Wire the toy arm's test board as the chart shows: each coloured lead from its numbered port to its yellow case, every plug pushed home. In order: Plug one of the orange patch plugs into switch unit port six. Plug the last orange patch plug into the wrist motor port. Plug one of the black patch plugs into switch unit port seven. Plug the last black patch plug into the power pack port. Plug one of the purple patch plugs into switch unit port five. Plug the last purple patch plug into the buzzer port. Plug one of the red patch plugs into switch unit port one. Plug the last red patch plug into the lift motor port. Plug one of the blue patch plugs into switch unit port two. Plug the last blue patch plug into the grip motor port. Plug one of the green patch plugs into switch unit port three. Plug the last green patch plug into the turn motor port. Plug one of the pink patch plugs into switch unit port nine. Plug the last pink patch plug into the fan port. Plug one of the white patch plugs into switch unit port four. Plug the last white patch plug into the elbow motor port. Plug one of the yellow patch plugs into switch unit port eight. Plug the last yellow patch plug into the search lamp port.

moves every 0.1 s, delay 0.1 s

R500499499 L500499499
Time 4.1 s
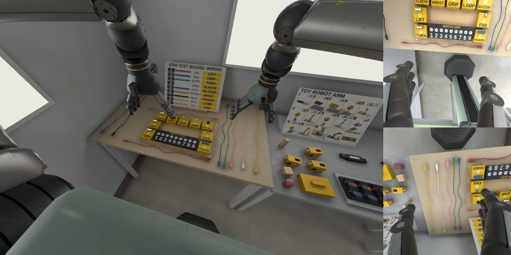C550 R558592344500600500404500527126t500425645i523574647m500574647r477574647e598513282 L462578334500600499596500473126t500576645i523426647m500426647r477426647e395502303 E516549

Ri500503499r500503499
Ri500511495r500511495
R501500498i500517491r500517491
Ri500521487r500521487 L501499498
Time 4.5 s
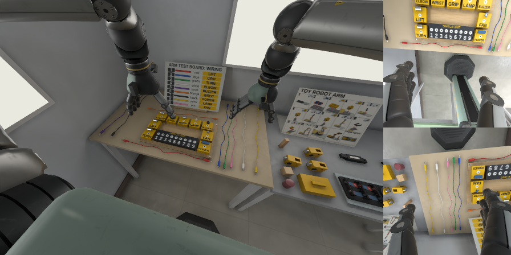C550 R558592344500600500404500527126t500425645i523580644m500574647r477580644e598513282 L462578334500600499596500473126t500576645i523426647m500426647r477426647e395502303 E516549

Ri500517489r500517489
Ri500511492r500511492
Ri500507494r500507494
hold
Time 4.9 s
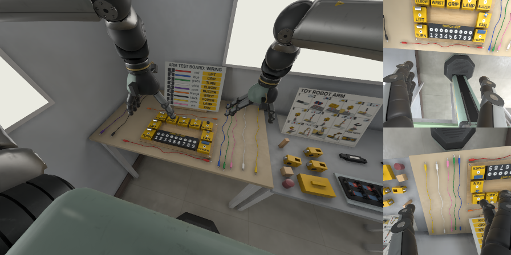C550 R558592344500600500404500527126t500424645i523599632m500574647r477599632e598513282 L462578334500600499596500473126t500576645i523426647m500426647r477426647e395502303 E516549

hold
Li500498499r500498499
Li500490495r500490495
Li500486493r500486493
Li500480489r500480489
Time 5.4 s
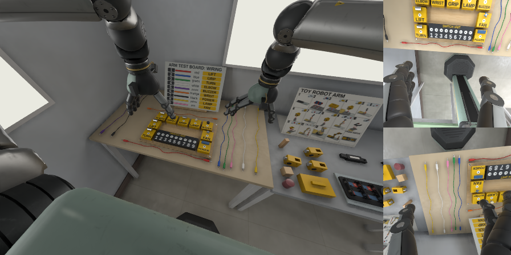C550 R558592344500600500404500527126t500424645i523602629m500574647r477602629e598513282 L462578334500600499596500473126t500576645i523423645m500426647r477423645e395502303 E516549

Li500485491r500485491
Li500487491r500487491
Li500491493r500491493
hold
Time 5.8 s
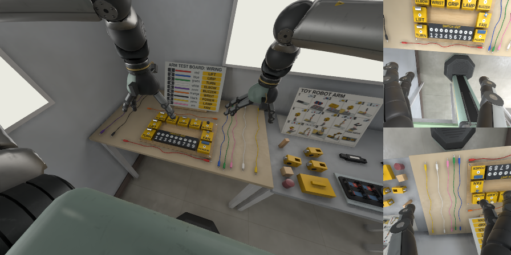C550 R558592344500600500404500527126t500424645i523602629m500574647r477602629e598513282 L462578334500600499596500473126t500576645i523404634m500426647r477404634e395502303 E516549

hold
R500497499 L500498499
R500493499e499495501 L500494499e502494501
R500488498e499489501 L500488498e502488502
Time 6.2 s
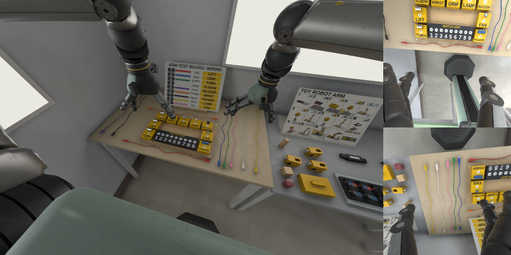C550 R558592344500600500404500527126t500424645i523602629m500574647r477602629e598513282 L462578334500600499596500473126t500576645i523398630m500426647r477398630e395502303 E516549

R500483498e500483501 L501482498e502482502
R501478498e499480501 L501478498e502480502
R501473499e498478501 L501473499e502477500
R500474499e498478501 L500474499e502478500
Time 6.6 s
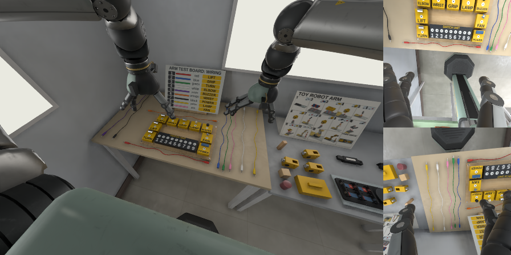C550 R558592343500600500404500527126t500424645i523602629m500574647r477602629e598513282 L462578334500600499596500473126t500576645i523398630m500426647r477398630e396502303 E516549

R500476498e498479501 L500476499e502478501
R500478498e499479501 L501477498e502478501
R500479499e499480501 L501478498e502479501
R501480499e499481502 L500480499e502480502
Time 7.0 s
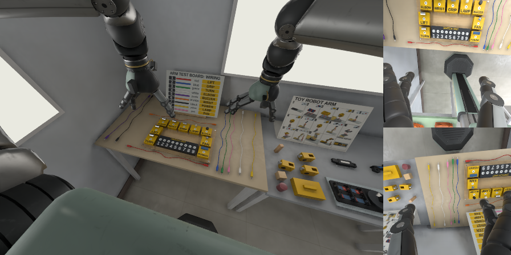C550 R558590343500600500404500527126t500424645i523602629m500574647r477602629e598513282 L462576334500600499596500473126t500576645i523398630m500426647r477398630e396502302 E516549

R501479499e499480502 L500479499e502479502
R500478498e499480502 L501478498e502479502
R500478498e499480501 L501478498e502479501
R500478498e498480501 L500478498e502479501
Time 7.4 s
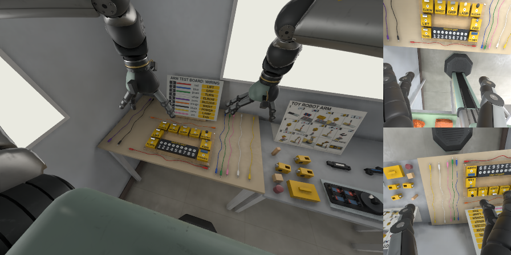C550 R558590343500600500404500527126t500424645i523602629m500574647r477602629e598513282 L462577334500600499596500473126t500576645i523398630m500426647r477398630e396502302 E516549

R500480499e499481502 L500480499e502480502
R500480499e499481502 L500479499e502480502
R501479499e499480501 L501478499e502479502
R501478498e499479501 L501478498e502479501
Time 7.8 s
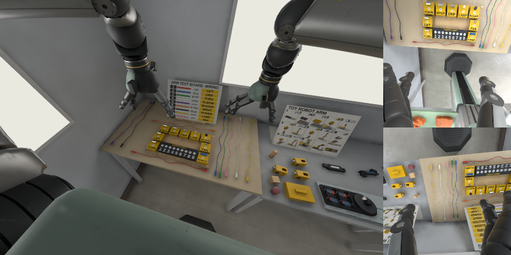C550 R558591344500600500404500527126t500424645i523602629m500574647r477602629e598513282 L462577334500600499596500473126t500576645i523398630m500426647r477398630e396502303 E516549

R501479498e499480501 L501480498e502480502
R500479498e499481502 L500479498e502480502
R500481498e499481502 L500481498e501480502
R500486498e500484502 L500486498e501482503
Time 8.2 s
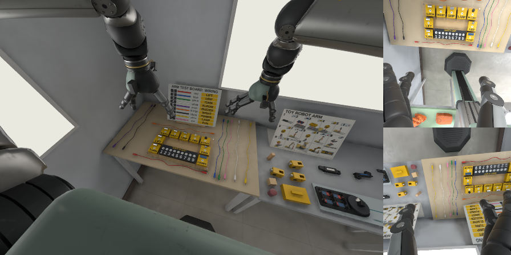C550 R558590343500600500404500527126t500424645i523602629m500574647r477602629e598513282 L462577334500600499596500473126t500576645i523398630m500426647r477398630e396502303 E516549

R501492499e500490502 L501492499e502489503
R501497499 L501496499
hold
hold
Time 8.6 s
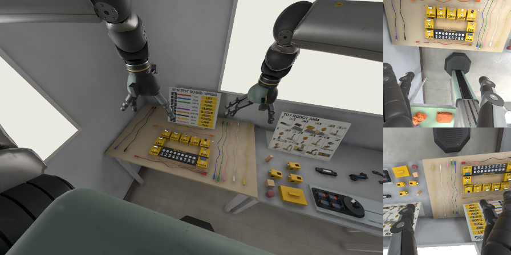C550 R558593343500600500404500527126t500424645i523602629m500574647r477602629e598514282 L462579334500600499596500473126t500576645i523398630m500426647r477398630e395503303 E516549

hold
hold
B501501500
B507503500
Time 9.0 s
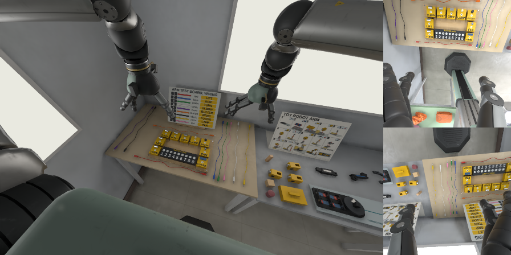C550 R558592343500600500404500527126t500424645i523602629m500574647r477602629e598513282 L462578334500600499596500473126t500576645i523398630m500426647r477398630e395502303 E516549

B516506500
B525509500
B533512500
B540515500
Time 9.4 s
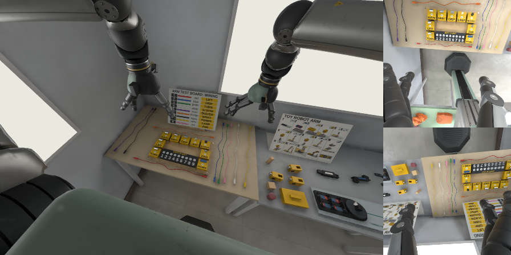C549 R558592345500600500404500527126t500424645i523602629m500574647r477602629e598514285 L463578335500600499596500473126t500576645i523398630m500426647r477398630e396503305 E516549

B546518500
B548519500
B549519500
B549519500
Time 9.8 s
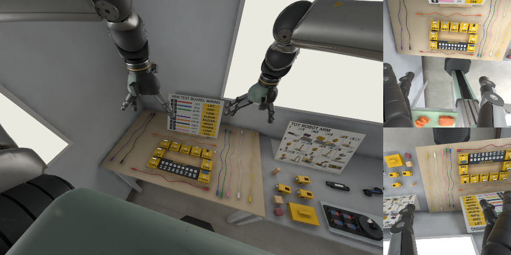C550 R558593344500600500404500527126t500424645i523602629m500574647r477602629e598513282 L463578334500600499596500473126t500576645i523398630m500426647r477398630e396502303 E516549

B547518500
B544516500
B538514500
B530512500
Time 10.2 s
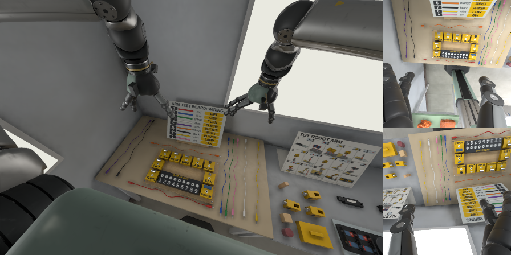C550 R558592343500600500404500527126t500424645i523602629m500574647r477602629e598513281 L462578333500600499596500473126t500576645i523398630m500426647r477398630e396502302 E516549

B521508500
B513505500
hold
hold
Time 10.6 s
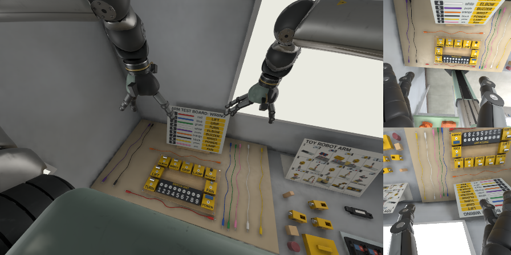C550 R558592342500600500404500527126t500424645i523602629m500574647r477602629e599513280 L462578332500600499596500473126t500576645i523398630m500426647r477398630e395502301 E516549

hold
hold
hold
hold
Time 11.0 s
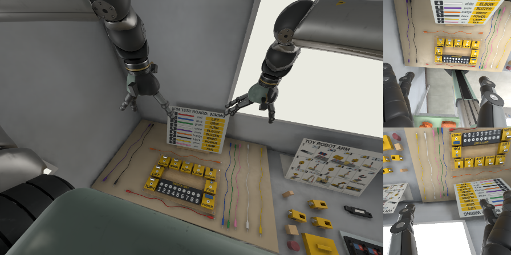C549 R558592344500600500404500527126t500424645i523602629m500574647r477602629e598513283 L462578334500600499596500473126t500576645i523398630m500426647r477398630e395502304 E516549

hold
hold
hold
hold
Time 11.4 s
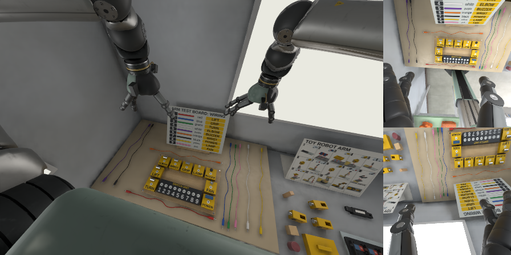C550 R558592343500600500404500527126t500424645i523602629m500574647r477602629e598513282 L462578333500600499596500473126t500576645i523398630m500426647r477398630e395502302 E516549

E495500
E476500
E452499
E437499
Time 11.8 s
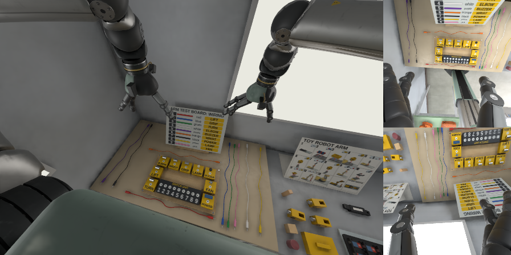C550 R555592345500600500403500524126t500424645i523602629m500574647r477602629e597513285 L460578333500600499597500475126t500576645i523398630m500426647r477398630e394502300 E515549

E443499
hold
hold
hold
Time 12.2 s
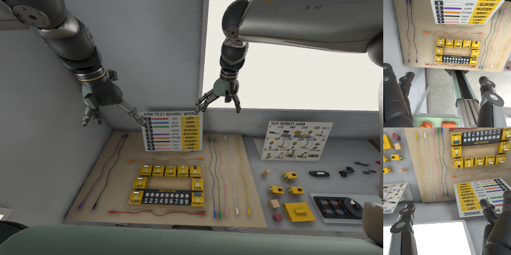C549 R527592355500600500400500501126t500424645i523602629m500574647r477602629e581513306 L437578321500600499600500498126t500576645i523398630m500426647r477398630e380502274 E501549

hold
hold
hold
hold
R509515501t500503500m500497500e502502500 L496509501t500497500m500503500e500500501
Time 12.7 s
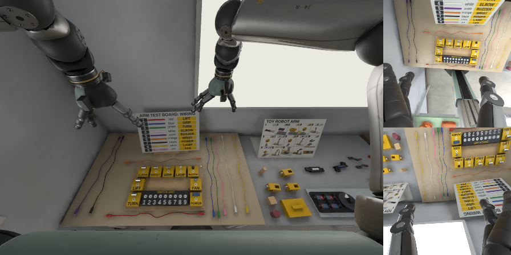C549 R524592356500600500400500499126t500424645i523602629m500574647r477602629e580513308 L435578320500600499600500500126t500576645i523398630m500426647r477398630e379503272 E500549

R518531505t500507500m500494500e507504500 L492519504t500494500m500507500e500500500
R524541508500497500500t500509500m500491500e511512502 L489526507501498501500t500491500m500510500e500500500
R527546509500494501500t500510500m500490500e514521505 L487530509501496501500t500489500m500510500e500503503
R529550509500492501500t500510500m500489500e515526506 L485532509500493502500t500490500m500510500
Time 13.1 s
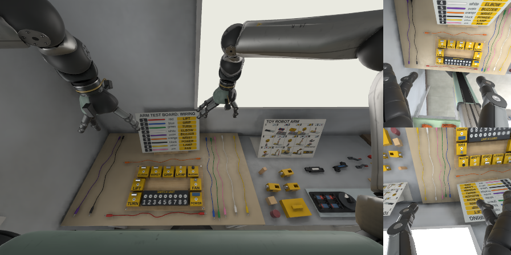C549 R532606359500600500400500496116t500432645i523602629m500566647r477602629e583516308 L431587322499600499600501502116t500568645i523398630m500435647r477398630e379503271 E500549

R530550509501491500500t500508500m500489500e513526506 L485533509500490503500t500492500m500510500
R529550509501490500500t500506499m500489499e510526506 L485534509501487504500t500494500m500511500
R527548509501490500500t500506499m500489499 L485533508501486505500t500494500m500511500e501516519
R524542507501491500500t500506500m500489499 L485533508500485505500t500494499m500511499e502517521
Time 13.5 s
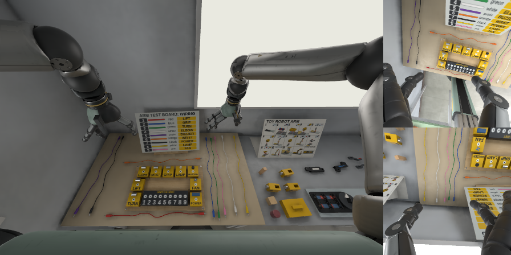C549 R543628363500600499402500483093t500441645i523602629m500552647r477602629e588526310 L424602327495600498598505518094t500559646i523398630m500447647r477398630e378507275 E500549

R520534505501493500500t500507500m500489495e505525505 L485533509500484505500t500493499m500511494
R512519503501496500500t500508500m500489490 L485533508501484505500t500492499m500512489
Rt500509500m500489487 L485533508501485505500t500492499m500511486
Rt500509497m500490489 L484533508502485506500t500491497m500510489
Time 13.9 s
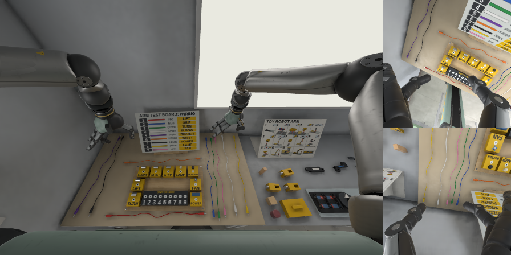C549 R550640366500600500403500474071t500448645i523602629m500537639r477602629e591535311 L417617330488599496591512541071t500551645i523398630m500463639r477398630e379514283 E500549

Rt500509493m500490493 L484533508502485506500t500491494m500510494
Rt500509490m500490497 L485533509502485505500t500490491m500510498
R500500499t500509488m500490499 L485534510502484505500t500490488m500510499
Rt500510489m500490500 L485533509503485505500t500490489m500511500e507525518
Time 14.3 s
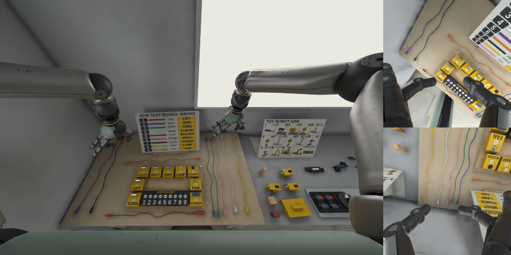C549 R550640366500600501403500474047t500460638i523602629m500525631r477602629e592535311 L410632335481598494578518560047t500539638i523398630m500475631r477398630e382522291 E500549

Rt500510493m500495500 L485533508503485506500t500491493m500505500e506527517
Rt500508497m500495500 L485533508503485506500t500492497m500505500
Rt500507499 L485532509503485506500t500494499
Rt500506500 L485533509504485506500t500494500m500502500e510527515
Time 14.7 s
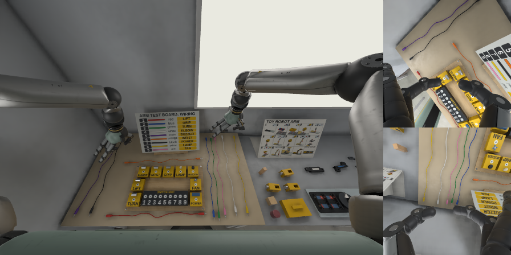C549 R550640365500600500403500474028t500471629i523602629m500517630r477602629e591535311 L403647339474596492560522577028t500529629i523398630m500483631r477398630e384532298 E500549

Rt500507500 L486534509504485506500t500493500e510529514
L485533509504486506500e507534511
Rt500505500 L485533509504486506500t500495500e509536511
Rt500504500 L486534507505486506500t500496500e511534510
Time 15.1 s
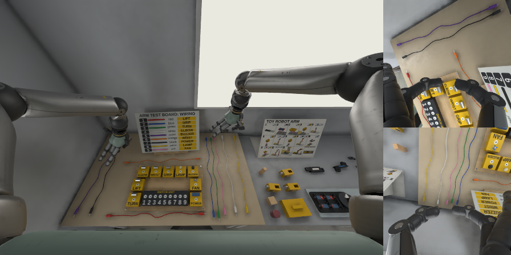C549 R550640365500600500403500474020t500478629i523602629m500516630r477602629e591535311 L396662344468594490539523589020t500522629i523398630m500484631r477398630e388545303 E500549

Rt500504500 L488535507505486506500t500501500m500501500e514535509
R501499498t500502499i500499501m500495498r500499501 L490536505505486506500t500498499i500501500m500505498r500501500e515537508
Rt500501500i500501500m500500501r500501500 L492535504505486506500t500499500i500500499m500499500r500500499e520533509
Rt500501500m500501500 L495536503506486506500t500498499i500499499m500501499r500499499e522535508
